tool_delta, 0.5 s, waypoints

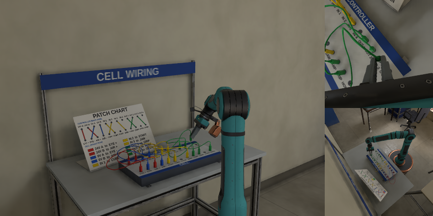R 164 586 1696, -54 84 -9, -16 0 99, 11. Camera 694, 0 24 97, 100 2 0

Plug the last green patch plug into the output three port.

R493500509500500500489
